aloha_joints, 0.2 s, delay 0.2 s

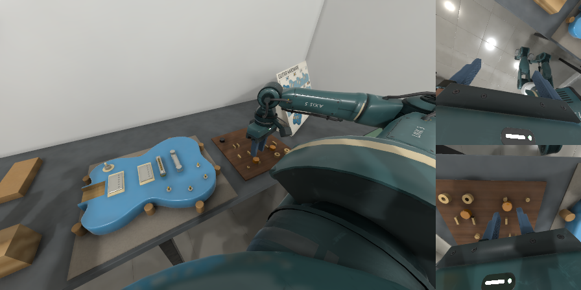R joints 79 103 -79 123 -88 89 22, 292 -452 59, 1 0 -100, 3 100 0, 35. L joints 19 136 7 107 142 -100 17, 279 369 339, 0 0 -100, 0 -100 0, 110. Torso joints 342. Base. Head -43 39. Camera 91 -59 423, 56 -53 -63, -69 -73 0
[0.330, 2.377, 0.116, 1.872, 2.470, -1.748, 0.294, 1.00, 1.373, 1.795, -1.373, 2.140, -1.531, 1.546, 0.376, 0.32, 0.342, 0.000, 0.000, 0.000, -0.758, 0.682]

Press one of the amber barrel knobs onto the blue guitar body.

[0.330, 2.378, 0.116, 1.873, 2.470, -1.748, 0.294, 1.00, 1.363, 1.804, -1.384, 2.137, -1.541, 1.529, 0.347, 0.32, 0.342, 0.000, 0.000, 0.000, -0.757, 0.682]
